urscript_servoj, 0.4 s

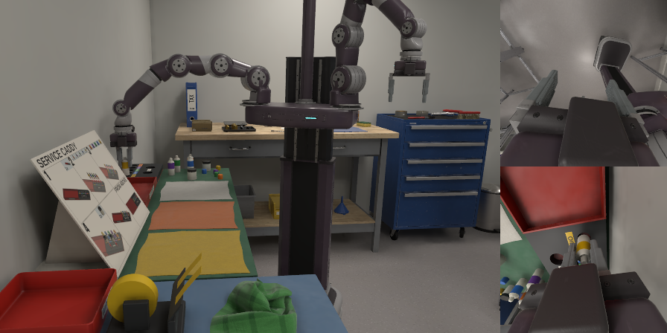R joints 55 72 7 54 0 47 -82, 370 -626 76, 0 0 -100, 46 -89 0, 26. L joints 56 -5 9 127 0 49 -57, 202 403 355, 0 1 -100, -1 -100 -1, 94. Torso joints 840. Base. Camera 1664 392 431, -91 -34 -22, -35 94 1
servoj([0.9539, 1.2533, 0.1205, 0.9489, 0.0020, 0.8194, -1.4376]) # right
rq_move(183) # right
servoj([0.9856, -0.0957, 0.1520, 2.2245, -0.0069, 0.8565, -0.9900]) # left
rq_move(0) # left
set_torso([0.840])
set_base([0.000, 0.000, 0.0000])

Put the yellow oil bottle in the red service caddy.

servoj([0.9536, 1.2793, 0.1200, 0.9304, 0.0020, 0.8114, -1.4373]) # right
rq_move(195) # right
set_base([0.000, 0.000, 0.0002])
